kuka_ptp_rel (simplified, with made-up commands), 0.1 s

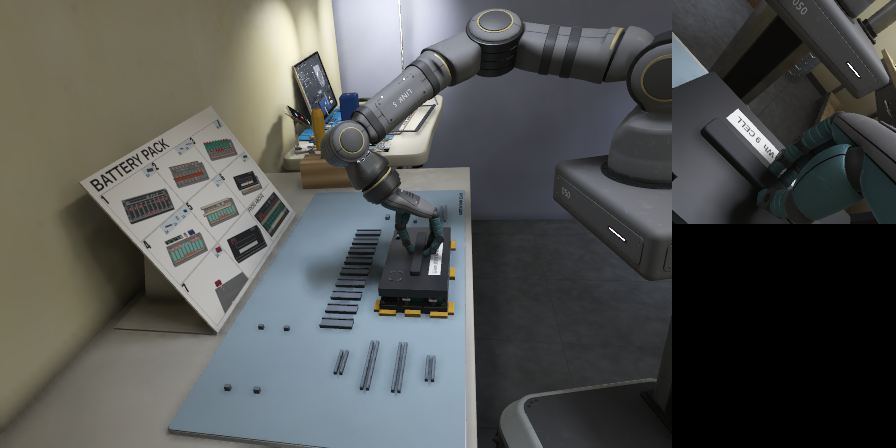R joints 38 75 63 76 139 -95 41, 448 11 60, 1 4 -100, -96 27 0, 12, tips 13 26 104, 17 51 105, 3 51 105. Torso joints 536. Base. Camera 581 723 481, 0 -89 -45, -99 6 -12

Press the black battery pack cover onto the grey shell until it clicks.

PTP_REL {A1 -0.56, A2 -0.05, A3 -0.36, A4 -0.07, A5 -0.34, A6 0.12, A7 0.59}
GRIP(0.0)
